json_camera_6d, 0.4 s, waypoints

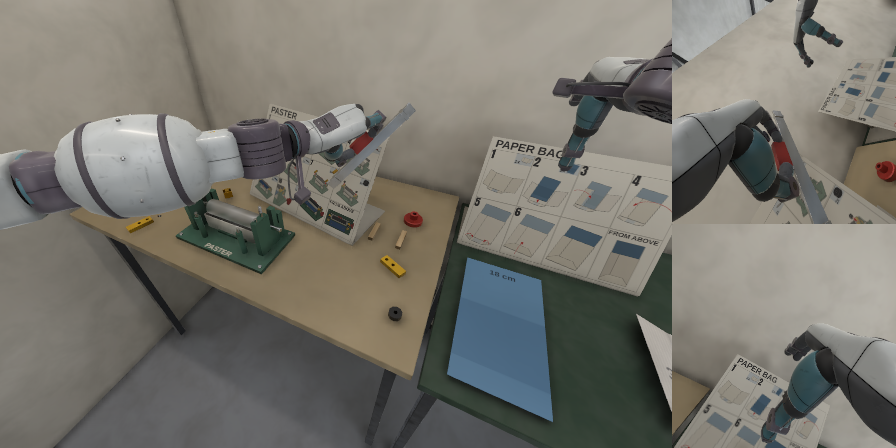R 431 -172 502, 24 37 90, 41 -88 26, 119, tips 21 -14 152, 30 130 154, 6 130 155. L 55 -179 622, 39 -1 92, -73 61 31, 25, tips 26 -28 134, 24 -92 139, 9 -55 79. Base. Head 8 41. Camera 1356, 0 -75 -66
{"right": {"position": [0.431, -0.172, 0.502], "rotation": [-0.882, -0.307, 0.358, 0.409, -0.876, 0.255], "gripper": 0.119, "thumb": [0.021, -0.014, 0.152], "index": [0.030, 0.130, 0.154], "middle": [0.006, 0.130, 0.155]}, "left": {"position": [0.055, -0.179, 0.622], "rotation": [0.563, 0.794, -0.231, -0.730, 0.608, 0.311], "gripper": 0.025, "thumb": [0.026, -0.028, 0.134], "index": [0.024, -0.092, 0.139], "middle": [0.009, -0.055, 0.079]}, "base": [0.000, 0.000, 0.000], "head": [0.140, 0.716]}

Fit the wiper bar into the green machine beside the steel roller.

{"right": {"position": [0.431, -0.172, 0.502], "rotation": [-0.882, -0.307, 0.359, 0.409, -0.876, 0.255], "gripper": 0.119, "thumb": [0.021, -0.014, 0.152], "index": [0.030, 0.130, 0.154], "middle": [0.006, 0.130, 0.155]}, "left": {"position": [0.055, -0.179, 0.622], "rotation": [0.563, 0.793, -0.232, -0.729, 0.609, 0.312], "gripper": 0.010, "thumb": [0.028, -0.042, 0.129], "index": [0.026, -0.080, 0.136], "middle": [0.009, -0.056, 0.079]}, "base": [0.003, 0.067, 0.000], "head": [0.140, 0.716]}
